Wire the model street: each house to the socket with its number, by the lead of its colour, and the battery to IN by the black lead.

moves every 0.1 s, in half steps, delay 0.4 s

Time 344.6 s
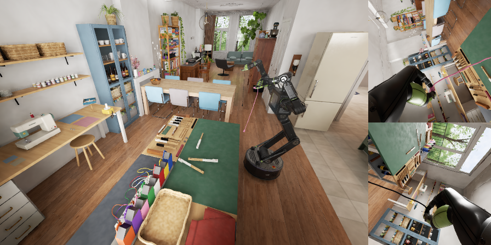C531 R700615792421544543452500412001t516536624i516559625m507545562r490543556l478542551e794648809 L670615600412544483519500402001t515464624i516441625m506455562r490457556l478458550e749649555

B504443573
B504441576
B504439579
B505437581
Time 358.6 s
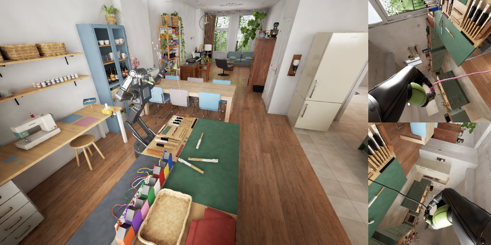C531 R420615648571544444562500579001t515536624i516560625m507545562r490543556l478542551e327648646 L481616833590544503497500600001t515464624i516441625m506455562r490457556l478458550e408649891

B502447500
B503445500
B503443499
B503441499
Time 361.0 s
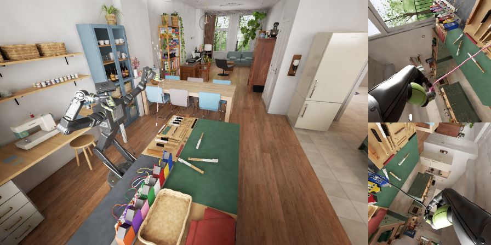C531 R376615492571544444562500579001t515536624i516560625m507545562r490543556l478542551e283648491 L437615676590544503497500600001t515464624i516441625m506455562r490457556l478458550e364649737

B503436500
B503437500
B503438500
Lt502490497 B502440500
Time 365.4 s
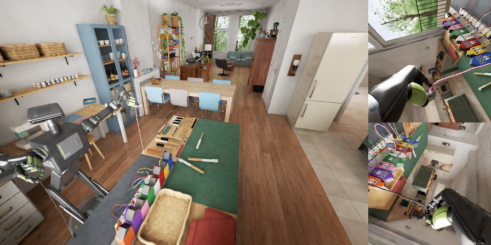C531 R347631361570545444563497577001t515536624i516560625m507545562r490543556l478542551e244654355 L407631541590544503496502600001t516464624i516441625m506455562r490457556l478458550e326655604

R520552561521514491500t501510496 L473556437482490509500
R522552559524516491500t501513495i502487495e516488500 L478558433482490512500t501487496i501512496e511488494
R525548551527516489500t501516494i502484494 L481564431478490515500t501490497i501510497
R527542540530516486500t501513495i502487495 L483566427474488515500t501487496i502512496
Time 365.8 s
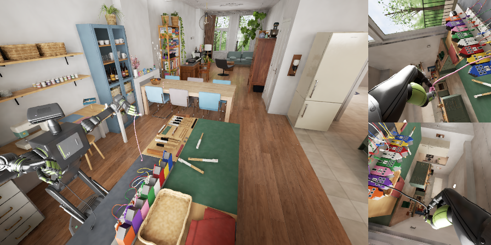C531 R353645372568547444569485571001t516536624i516560625m507545562r490543556l478542551e243658354 L405645530587550504489512599001t516464624i516441625m506455562r490457556l478458550e326660605

R530540532534516488500t502515494i503484494 L488572423472486520500t501490497i501510497
R531536526537518489500t501513496i502487496 L491572418472486520500t501488495i502513495
R533534522537520489500t501511496i501489496 L493574417471486521500t502485494i503516494
R533534522536520487500t501510497i501490497 L492574419469486522500t502488495i502513495
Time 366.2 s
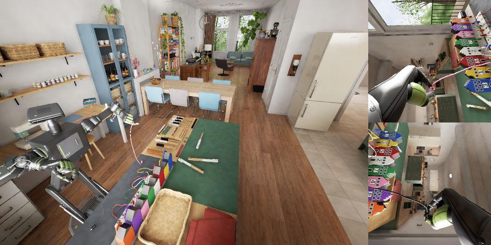C531 R358657384565553446575468558000t515537623i516559625m507545562r490543556l478542551e247657354 L401659515582557503479525595001t515464624i516441625m506455562r490457556l478458550e328658604

R530538525537518486500 L491570421468486520500t502485494i503515494
R528542526540518486500 L488566423468486520500t502482493i503518493
R525548529543520486500e559504507 L480560426466486524500t502484494i502515494e556518435
R525556531544520485500 L475554430463486527500t502488496i502512496e549522436
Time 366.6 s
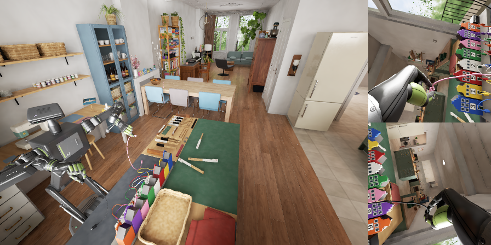C531 R365666390562562452578449537001t515537623i516559625m507545562r490543556l478542551e256655354 L399676497573568498465540585000t515463623i516441625m506455562r490457556l478458550e339655595

R522566534547520486500 L470548437460484529500t502485495i502514495
R519572534548522487500 L467546442458484531500t502487496i502513496
R518574526548524487500 L466546448459484532500t502489496i502511496
R516576518547528488500e558544513 L470550455464484531500t502491497i502510497
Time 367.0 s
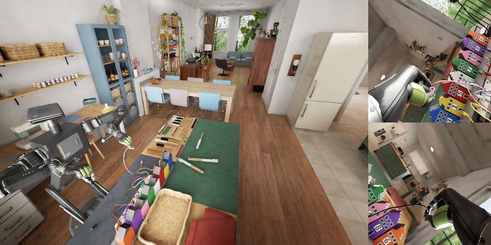C531 R371676396562569463576436507001t515537624i516560625m507545562r490543556l478542551e268656355 L396690479562578487449552569000t515464623i516441625m506455562r490457556l478458550e353658582

R512576503545530490500e547544514 L475554469469482532500
R510574487545534492500e536544513 L478560479474480531500t501490497e512548470
R506574475543536494500e526546510 L482566486478480533500e507548477
R506572469542536495500t501511496i502488496e520544509 L485566491479480532500e501548479
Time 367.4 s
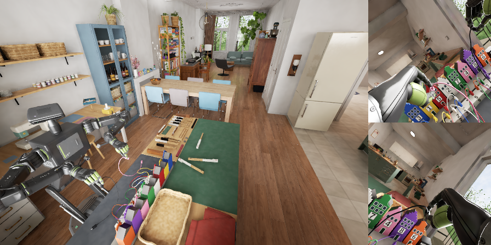C531 R375693402563574478569433471001t515537624i516560625m507545562r490543556l478542551e281663357 L389702466546583469430556545001t515464623i516441625m506455562r490457556l478458550e361667570

R507578467542538498500t501510497i502489496e515546509 L485572494480480533500e499552486
R507572467542538498500e513542510 L485568494482480532500e497550487
R506572465542538498500e507542509 L486570496482480532500e494550489
R506572465540538496500e503542508 L483570495482482532500
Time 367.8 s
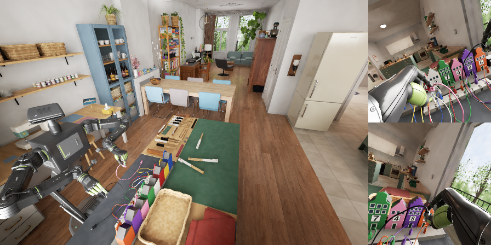C531 R378709399563577487553446434001t515537624i516560625m507545562r490543556l478542551e289673360 L385716461532585458413544523001t515464623i516441625m506455562r490457556l478458550e364678562

R510572467540536496500e506538511 L485568497482482532500
R515568470539534497500e510534513 L486562496482482529500
R529558475532528498500t502512496i502489496e519530518 L489550496486486524500
R542550482522520498500t502515494i502486495e529524523 L492538499489490519500
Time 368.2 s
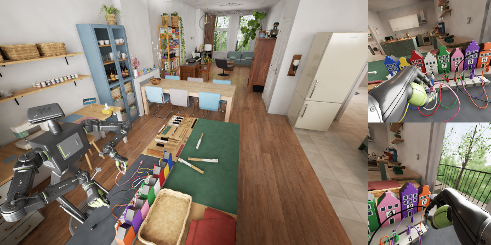C531 R380726392561579494530471409001t514536624i516559625m507545562r490543556l478542551e292683362 L381732459518584449403524504001t515464623i516441625m506455562r490457556l478458550e364689560

R547544491512512499500t502512496i501489496 L494522499493494511500
R544542498506506501500t502515495i502486495 L497510500498496504500
R530540499t503517494i503483494
R513538500t503520492i503481492 L498496501500500500500
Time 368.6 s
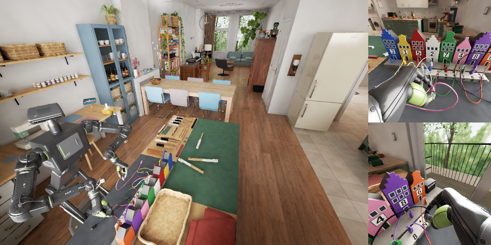C531 R385741386561579501507496400001t514536624i516559625m507545562r490543556l478542551e294690365 L378744457508580441400504491001t515464623i516441625m506455562r490457556l478458550e361698559

R503530500t503517493i503482493 L497496502
R498518501t502510497i502490497
R497508502i502489496
hold
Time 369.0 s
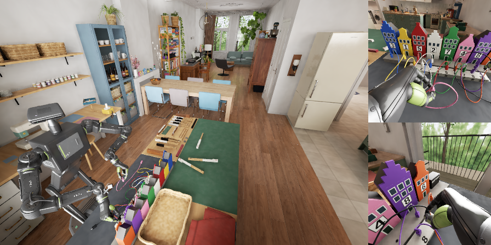C531 R393751385561579502503500400000t514537623i516559625m507545562r490543556l478542551e300695371 L378747457507579439401500488001t515464623i516441625m506455562r490457556l478458550e360701558

Ri502488496
hold
hold
R498502501500500497500
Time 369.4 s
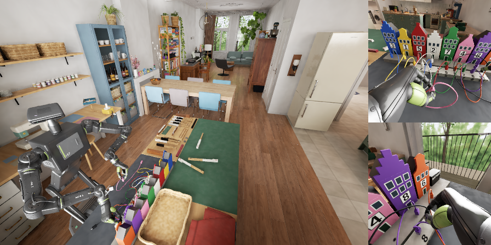C531 R393755385561579501503500400001t514536624i516559625m507545562r490543556l478542551e300698372 L378747457507579439401500489001t515464623i516441625m506455562r490457556l478458550e360701559

R498506501
R496508501
R497508502
R498508501
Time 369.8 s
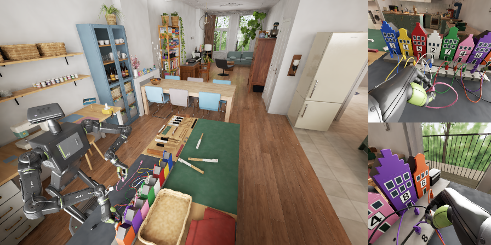C531 R393755385561579502503500400001t514536624i517559625m507545562r490543556l478542551e300698372 L378747457507579439401500489001t515464623i516441625m506455562r490457556l478458550e360701559

R498506501e504498502
R496508501
R496512501t502515495i502485495
R496518501t502518493i502482493
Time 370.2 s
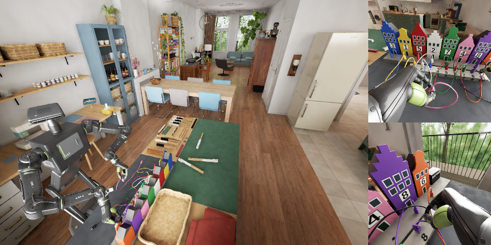C531 R393757385562579502503500400001t514536624i517559625m507545562r490543556l478542551e300699372 L378747457507579439401500489001t515464623i516441625m506455562r490457556l478458550e360701559

R497518502t502520492i503480492
R497516502t502523491i504477490
R497512502t503525489i504475488
Rt503526488i503473487
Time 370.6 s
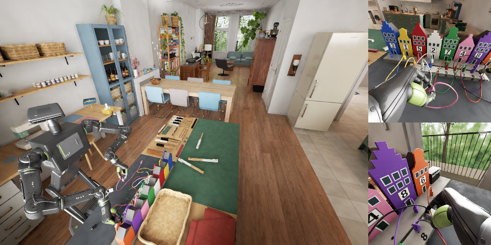C531 R393758385562578502503500400001t515536624i517558625m507545562r490543556l478542551e300699372 L378747457507579439401500489001t515464623i516441625m506455562r490457556l478458550e360701559

Lt503490497i501510496
R498502501
R500496500
R500494500
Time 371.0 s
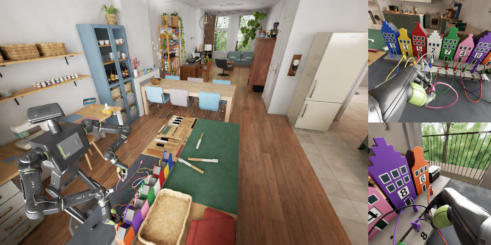C531 R393759385563578501503500400000t515537623i517558625m507545562r490543556l478542551e300700373 L378747457507579439401500489001t515464623i516441625m506455562r490457556l478458550e360701559

hold
Rt503523490i504476489
Rt502515495i502484494
Rt502511497i502488496 L498498501t500490497
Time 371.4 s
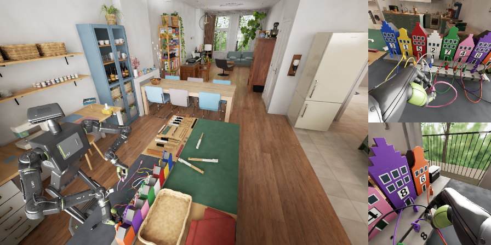C531 R393759385562578502503500400000t515537623i517558625m507545562r490543556l478542551e300700373 L378747457507579439401500489001t517464624i516441625m506455562r490457556l478458550e360701559

Ri502487496
Rt502511497i502489496m500500501r500500501l500500501
Rt501504498i500495498m500500504r500500503l501498502
Rt501496500i500503500m500499509r500498507l501499505
Rt501493500i499505500m500499507r500497508l500498505
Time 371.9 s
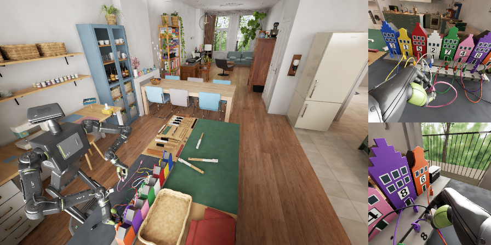C531 R393759385562579502503500400001t514536624i516559625m507545562r490543556l478542551e300700373 L378747457507579439401500489001t516464624i516441625m506455562r490457556l478458550e360701559

Rt501493501i499505500r500498506l500499503
Rt500496500m500500502r500499503l500500502
R497498500t500499500i500501500m499500502r500500502l500500502
R496496501m499500502
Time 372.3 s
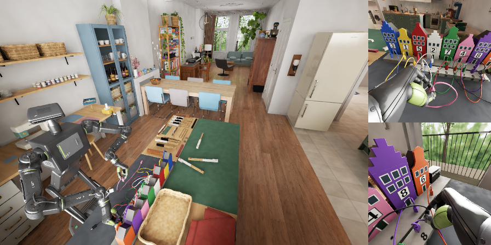C531 R393759385562579502503500400003t514534624i516561625m507544569r490542561l479541554e300700373 L378747457507579439401500489001t516464624i516441625m506455562r490457556l478458550e360701559

R490490500m500500502
R484482500m500500502l501500501
R473468498 L498494501
R459454499e476474473 L498488501
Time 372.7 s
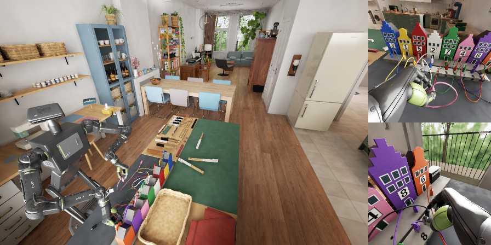C531 R393759385562578502503500400010t515529624i515564625m506544572r490540566l478540558e300700373 L378747457507579439401500489001t516464624i516441625m506455562r490457556l478458550e360701559

R449446500500496500500l500499501 L502482499500496500500
R442446500500488500500 L509478495500488500500
R443456499500478500500 L521480488500478500500
R452470500500466500500 L535484480500466500500
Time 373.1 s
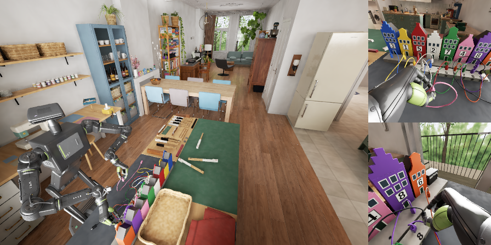C531 R389754385562578502503500400010t515529624i515564625m506544574r490540566l479540559e298698370 L378746457507579439401500489001t516464624i516441625m506455562r490457556l478458550e360701559

R460484501500456500500 L547490476500456500500e510510423
R466494502498448501500 L555496472500448500500t501488496i502511496e506512408
R470500501500444503500 L561496467500444500500e502510399
R473500501501444502500 L562498466500444500500t501485495i502513495
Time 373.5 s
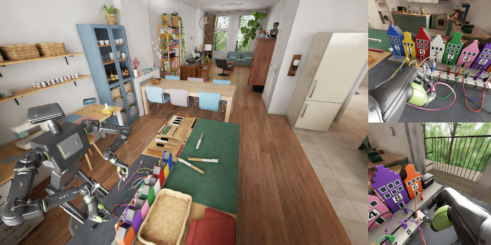C531 R377744385561578509514500401010t515529624i515564625m506544574r490540566l478539560e287692362 L382742456514579440403500477001t516464624i516441625m506455562r490457556l478458550e361700555

R475498504500450500500 L563498463500450500500t501483494i502516494
R481498505500460500500 L565504459500460500500t502480492i503518492
R488498504500472500500 L561512462500474500500t502478491i504521491
R492498503500486500500 L552526466499486498500t503476489i504523489e484496438
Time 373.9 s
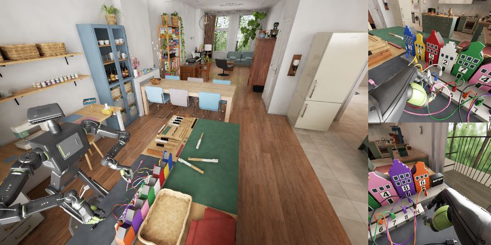C531 R370743386553579531551500414010t515529624i515564625m506544574r490540566l478539560e270686355 L395742449536579450419500442001t516464624i516441625m506455562r490457556l478458550e363703537

R495498504500494500500 L537534476499494498500
L521538488t504477490
L508536497i501524489
L501526502t507481493i499521491
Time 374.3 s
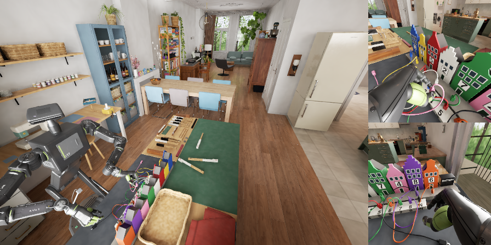C531 R366743386543579544572500430010t515529624i515564625m506544574r490540566l478539560e261682353 L409744441547579461437500423000t515463623i517441625m506455562r490457556l478458550e360704517

L498516501t505488496i499514495
Lt505491498i502511497
Lt503490497
Li502512496
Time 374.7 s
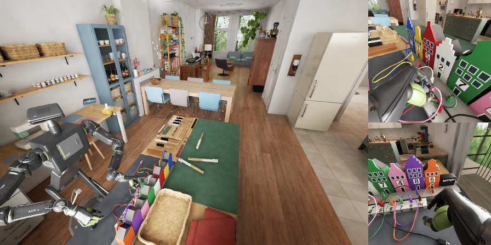C531 R365743387542579545573500431010t515529624i515564625m506544574r490540566l478539560e260682353 L413752438548579462438500422000t511462623i517441625m506455562r490457556l478458550e357705510

Lt503488496
hold
hold
hold
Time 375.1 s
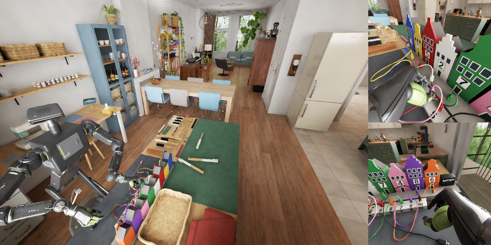C531 R365743386542579545572500431010t515529624i515564625m506544574r490540566l478539560e260682353 L413754438548579462438500422001t514464624i516441625m506455562r490457556l478458550e357706510

hold
L500496503
hold
hold
L498498504
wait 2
L498502504498500497500
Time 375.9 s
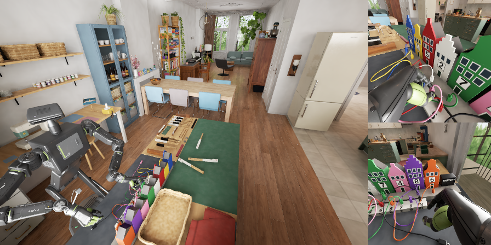C531 R365743386542579545572500431010t515529624i515564625m506544574r490540566l478539560e260682353 L413753438548579462438500422001t514464624i516441625m506455562r490457556l478458550e357706510

L495506504495500497500
L494508505493500495500
L494506505493500495500
L497504505
